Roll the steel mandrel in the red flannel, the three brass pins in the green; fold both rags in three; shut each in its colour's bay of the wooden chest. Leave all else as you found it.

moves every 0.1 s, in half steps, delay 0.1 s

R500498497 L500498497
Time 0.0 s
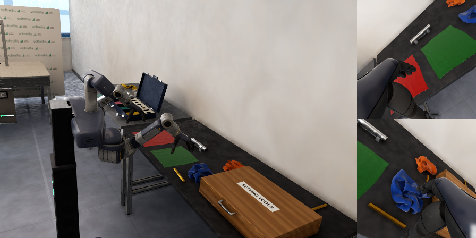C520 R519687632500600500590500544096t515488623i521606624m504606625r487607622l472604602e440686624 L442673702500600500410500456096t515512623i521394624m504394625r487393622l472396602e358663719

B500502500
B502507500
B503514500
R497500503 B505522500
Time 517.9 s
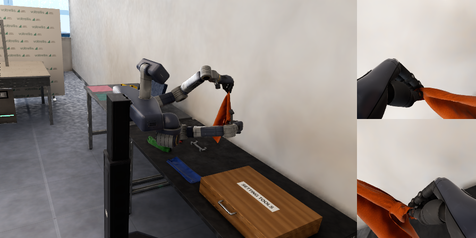C520 R597654677475525593597501526000t516541625i523552626m503549626r488547622l472550609e513663645 L589607693532580550411543488000t514460625i521450625m503452626r487453622l472451610e511623713

R499500499t500479499i499521500m501523501r499526500l501526500
Rt500476500i499521499m501516500r500519499l503515500
Rt500486500i499513498m501511499r501509498l502509499
Rt500495500i500505499m500505499l501504499
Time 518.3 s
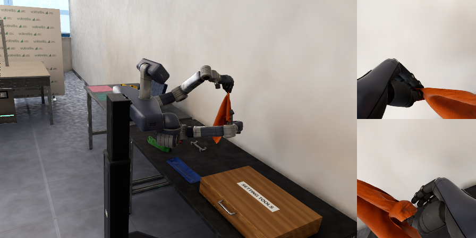C520 R597655677475525593597501526037t515520624i521573626m504571626r487573622l472574610e513663645 L589607693532580550411543488000t514460625i521450625m503452626r487453622l472451610e511623713

Rl500504499
hold
hold
hold
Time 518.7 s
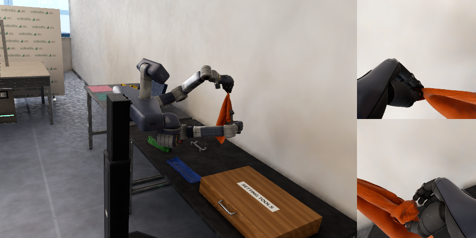C520 R597655677475525593597501526042t515518624i521575625m504575625r487576622l473578609e513663645 L589607693532580550411543488000t514460625i521450625m503452626r487453622l472451610e511623713

hold
hold
hold
hold
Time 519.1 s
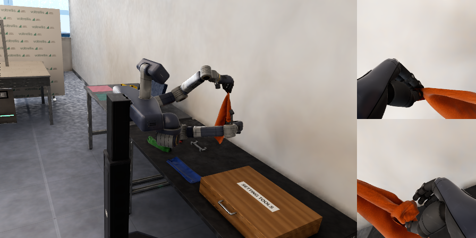C520 R597655677475525593597501526042t515518624i521575625m504575625r487576622l473578609e513663645 L589607693532580550411543488000t514460625i521450625m503452626r487453622l472451610e511623713

hold
R500498494
R501496487
R502494480
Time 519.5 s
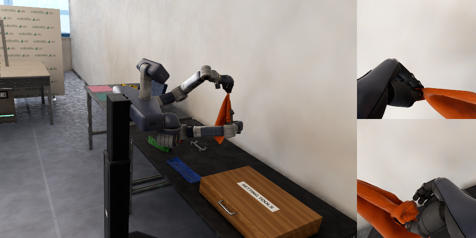C520 R597655676475525593597501526042t515518624i521575625m504575625r487576622l473578609e514663645 L589607693532580550411543488000t514460625i521450625m503452626r487453622l472451610e511623713

R503492479
R503492479
R503494479e518490498
R503494479
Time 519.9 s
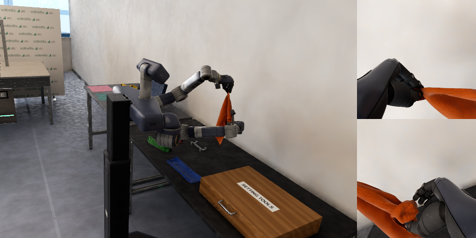C520 R598653672475525593597501526042t515518624i521575625m504575625r487576622l473578609e517662644 L589607693532580550411543488000t514460625i521450625m503452626r487453622l472451610e511623713

R505494480
R502494483
hold
hold
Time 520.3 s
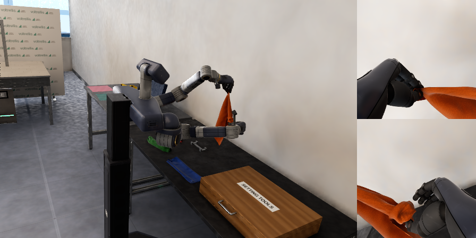C520 R599652668475525593597501526042t515518624i521575625m504575625r487576622l473578609e519661644 L589607693532580550411543488000t514460625i521450625m503452626r487453622l472451610e511623713

R499498499
hold
hold
hold
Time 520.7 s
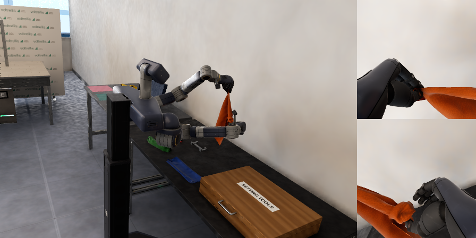C520 R599652668475525593597501526042t515518624i521575625m504575625r487576622l473578609e519661644 L589607693532580550411543488000t514460625i521450625m503452626r487453622l472451610e511623713

hold
hold
R497498500
hold
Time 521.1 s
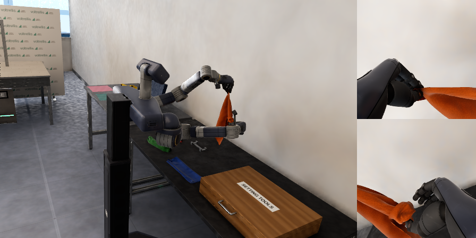C520 R599652668475525593597501526042t515518624i521575625m504575625r487576622l473578609e519661644 L589607693532580550411543488000t514460625i521450625m503452626r487453622l472451610e511623713

hold
hold
hold
hold
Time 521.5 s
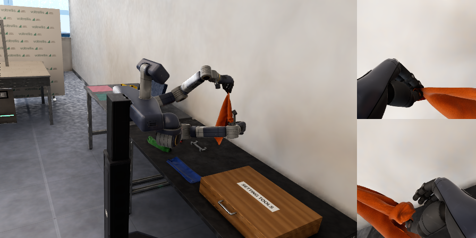C520 R599652669475525593597501526042t515518624i521575625m504575625r487576622l473578609e519661644 L589607693532580550411543488000t514460625i521450625m503452626r487453622l472451610e511623713

hold
hold
hold
hold
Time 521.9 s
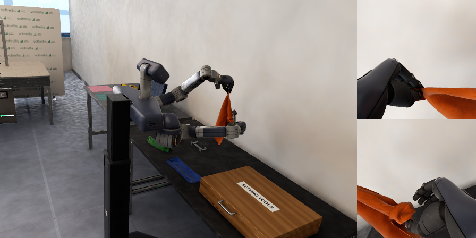C520 R599652669475525593597501526042t515518624i521575625m504575625r487576622l473578609e519661644 L589607693532580550411543488000t514460625i521450625m503452626r487453622l472451610e511623713

hold
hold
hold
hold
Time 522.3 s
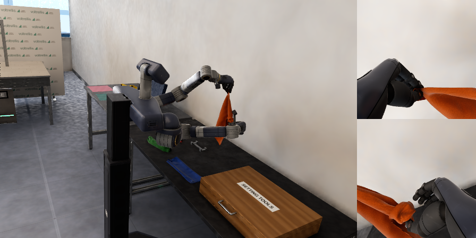C520 R599652669475525593597501526042t515518624i521575625m504575625r487576622l473578609e519661644 L589607693532580550411543488000t514460625i521450625m503452626r487453622l472451610e511623713

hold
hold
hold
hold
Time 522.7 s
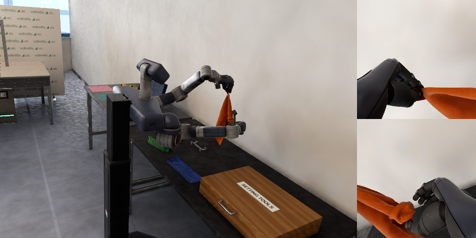C520 R599652669475525593597501526042t515518624i521575625m504575625r487576622l473578609e519661644 L589607693532580550411543488000t514460625i521450625m503452626r487453622l472451610e511623713

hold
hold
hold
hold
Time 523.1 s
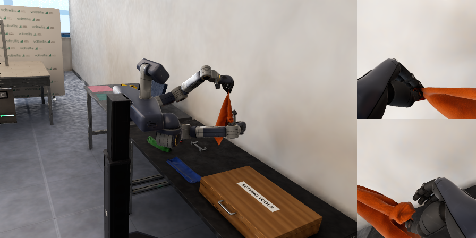C520 R599652669475525593597501526042t515518624i521575625m504575625r487576622l473578609e519661644 L589607693532580550411543488000t514460625i521450625m503452626r487453622l472451610e511623713

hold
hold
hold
R500504494
R501508487
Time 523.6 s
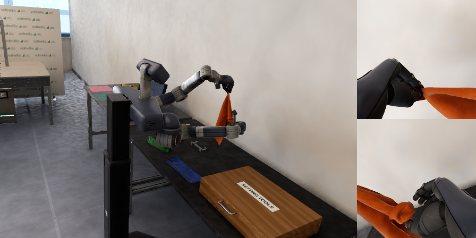C520 R599653668475525593597501526042t515518624i521575625m504575625r487576622l473578609e519662644 L589607693532580550411543488000t514460625i521450625m503452626r487453622l472451610e511623713

R502512480
R503516473
R503520470
R503518473
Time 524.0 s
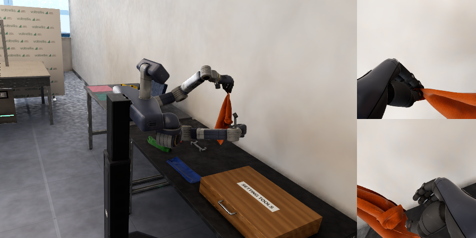C520 R600656663475525593597501526042t515518624i521575625m504575625r487576622l473578609e521664642 L589607693532580550411543488000t514460625i521450625m503452626r487453622l472451610e511623713

R502514480
R501510484
hold
R498500496
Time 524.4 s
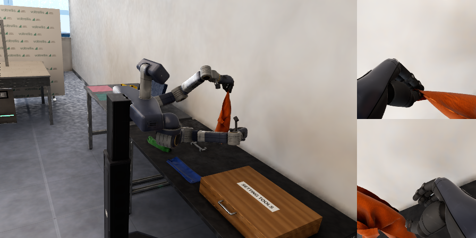C520 R601659660475525593597501526042t515518624i521575625m504575625r487576622l473578609e523665641 L589607693532580550411543488000t514460625i521450625m503452626r487453622l472451610e511623713

hold
hold
hold
hold
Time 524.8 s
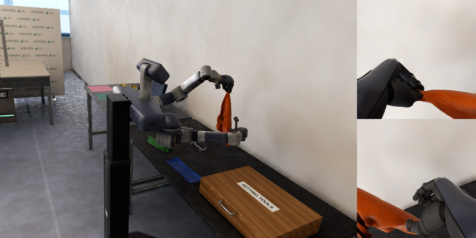C520 R601659660475525593597501526042t515518624i521575625m504575625r487576622l473578609e523665641 L589607693532580550411543488000t514460625i521450625m503452626r487453622l472451610e511623713

hold
hold
hold
hold
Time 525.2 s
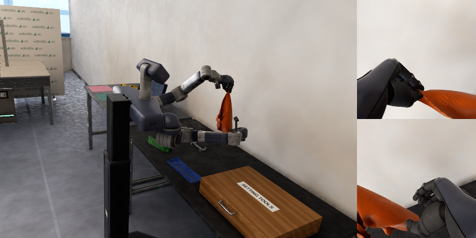C520 R601659660475525593597501526042t515518624i521575625m504575625r487576622l473578609e523665641 L589607693532580550411543488000t514460625i521450625m503452626r487453622l472451610e511623713

hold
hold
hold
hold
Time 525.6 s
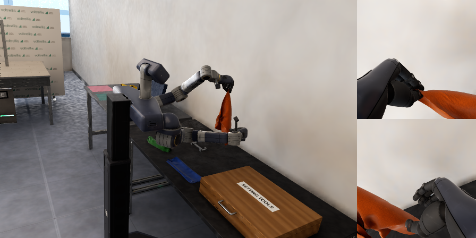C520 R601659660475525593597501526042t515518624i521575625m504575625r487576622l473578609e523665641 L589607693532580550411543488000t514460625i521450625m503452626r487453622l472451610e511623713

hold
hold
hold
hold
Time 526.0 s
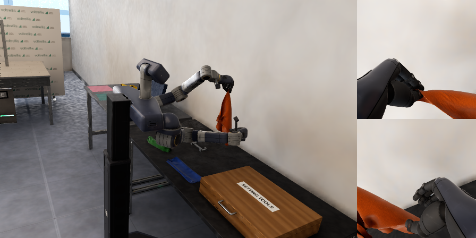C520 R601659660475525593597501526042t515518624i521575625m504575625r487576622l473578609e523665641 L589607693532580550411543488000t514460625i521450625m503452626r487453622l472451610e511623713

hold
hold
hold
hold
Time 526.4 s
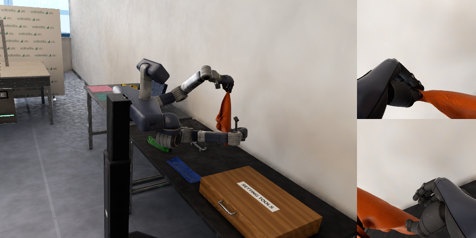C520 R601659660475525593597501526042t515518624i521575625m504575625r487576622l473578609e523665641 L589607693532580550411543488000t514460625i521450625m503452626r487453622l472451610e511623713

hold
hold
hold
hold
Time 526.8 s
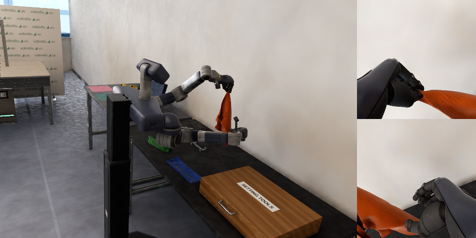C520 R601659660475525593597501526042t515518624i521575625m504575625r487576622l473578609e523665641 L589607693532580550411543488000t514460625i521450625m503452626r487453622l472451610e511623713

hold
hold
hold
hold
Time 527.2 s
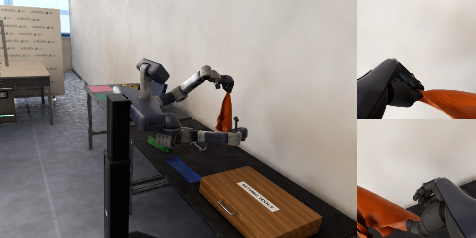C520 R601659660475525593597501526042t515518624i521575625m504575625r487576622l473578609e523665641 L589607693532580550411543488000t514460625i521450625m503452626r487453622l472451610e511623713

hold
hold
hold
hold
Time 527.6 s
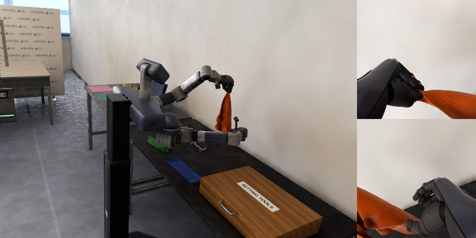C520 R601659660475525593597501526042t515518624i521575625m504575625r487576622l473578609e523665641 L589607693532580550411543488000t514460625i521450625m503452626r487453622l472451610e511623713

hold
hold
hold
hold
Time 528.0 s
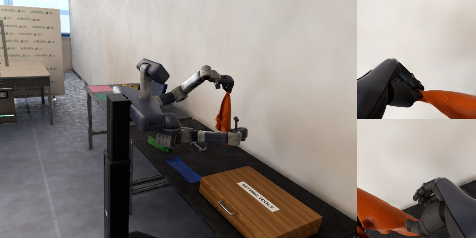C520 R601659660475525593597501526042t515518624i521575625m504575625r487576622l473578609e523665641 L589607693532580550411543488000t514460625i521450625m503452626r487453622l472451610e511623713

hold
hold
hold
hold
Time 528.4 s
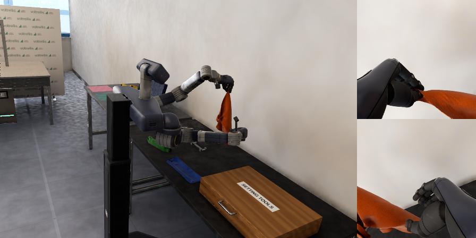C520 R601659660475525593597501526042t515518624i521575625m504575625r487576622l473578609e523665641 L589607693532580550411543488000t514460625i521450625m503452626r487453622l472451610e511623713

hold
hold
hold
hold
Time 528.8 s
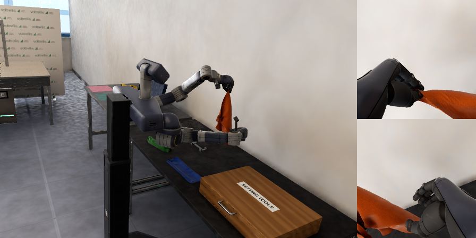C520 R601659660475525593597501526042t515518624i521575625m504575625r487576622l473578609e523665641 L589607693532580550411543488000t514460625i521450625m503452626r487453622l472451610e511623713

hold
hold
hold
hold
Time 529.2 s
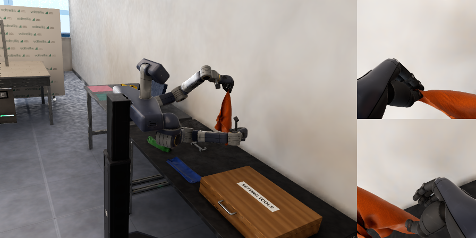C520 R601659660475525593597501526042t515518624i521575625m504575625r487576622l473578609e523665641 L589607693532580550411543488000t514460625i521450625m503452626r487453622l472451610e511623713

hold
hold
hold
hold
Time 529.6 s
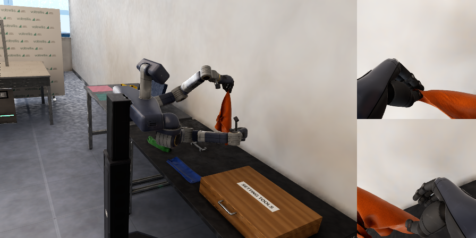C520 R601659660475525593597501526042t515518624i521575625m504575625r487576622l473578609e523665641 L589607693532580550411543488000t514460625i521450625m503452626r487453622l472451610e511623713

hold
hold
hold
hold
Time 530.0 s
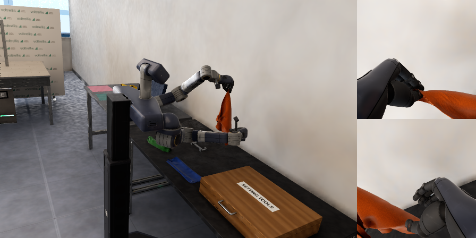C520 R601659660475525593597501526042t515518624i521575625m504575625r487576622l473578609e523665641 L589607693532580550411543488000t514460625i521450625m503452626r487453622l472451610e511623713

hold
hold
Rt500501500i500499500m500499500r500499500l500499500
R496500499t500505500i500495500m500495500r500495500l500495500 L494498498501504501500
L491498498501510501500
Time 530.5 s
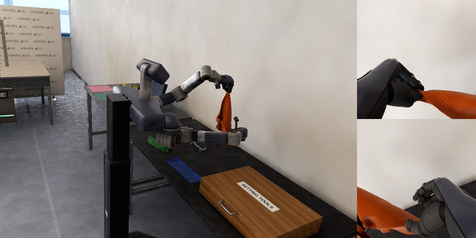C520 R601659660475525593597501526040t515519624i521574625m504574625r487575622l473577609e523665641 L589607693532580550410543489000t514460625i521450625m503452626r487453622l472451610e511623713

R494500498t500505500i500498500m500499500 L489498498500518500500
R494502498t500502500i500499500m500499500 L486498498500522500500
R494502498t500505499i500497499m500498499 L486500498500524500500
R496502496t500499500i500499500m500499500 L486500498500524500500
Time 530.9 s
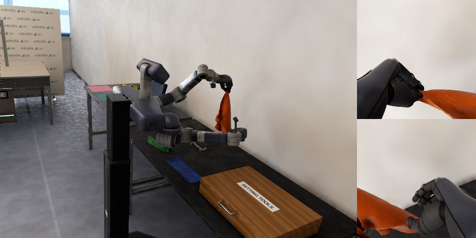C520 R600659660475525593597501526032t515524624i521571625m504571625r487571622l472573609e522666641 L587607692539580545410543503000t514460625i521450625m503452626r487453622l472451610e508627718

R494502495t500499500 L487498497500524500500
R494502495501500499500 L487498497500524500500
L486498495500524500500e484520521
R496500496 L484500497500524500500e487520518
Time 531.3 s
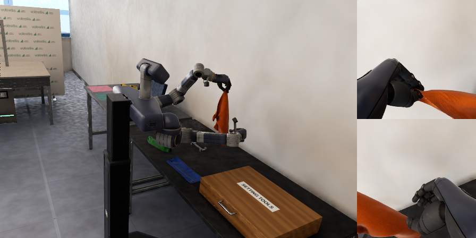C520 R599660659475525594597500526032t515524624i521571625m504570625r487571622l472573609e522666641 L585607691547580537412543520000t513460625i521451625m503452626r487453622l472451610e505631722

R494502495501500501500 L486498498500524500500e485518516
R493502496e501498501 L487498497499524499500e489520512
R496502496 L487498499500522500500
R496500496 L487498497499524501500
